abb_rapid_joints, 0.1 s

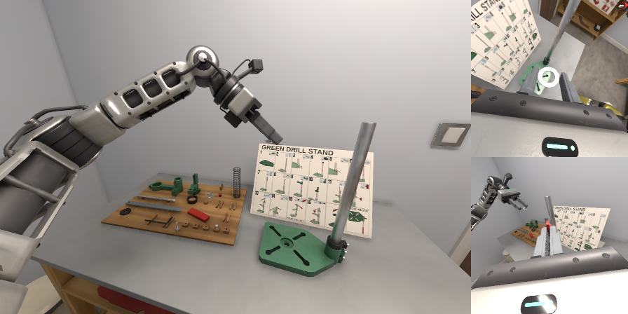R joints 110 99 -89 118 -23 39 -55, 411 -276 369, 60 80 -3, 80 -60 0, 5. L joints 111 45 -78 89 -59 72 -13, 491 92 367, 25 -69 -68, -91 -41 8, 42. Torso joints 354. Base. Head 22 20. Camera 126 36 448, 87 36 -34, 38 -92 0
T_ROB_R: MoveAbsJ [109.6,98.7,-89.0,118.0,-22.6,38.6,-55.2], vmax, fine, tool0;
T_ROB_R: g_MoveTo 4.8;
T_ROB_L: MoveAbsJ [111.2,44.6,-77.6,88.7,-58.5,72.0,-12.6], vmax, fine, tool0;
T_ROB_L: g_MoveTo 42.1;
Set_torso [353.9];
Set_base [0.0,0.0,0.0];
Set_head [22.4,20.1];

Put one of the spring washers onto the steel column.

T_ROB_R: MoveAbsJ [109.6,98.7,-89.0,118.0,-22.5,38.6,-55.3], vmax, fine, tool0;
T_ROB_R: g_MoveTo 0.4;
T_ROB_L: MoveAbsJ [112.8,36.1,-76.7,82.3,-59.0,71.4,-11.6], vmax, fine, tool0;
T_ROB_L: g_MoveTo 32.5;
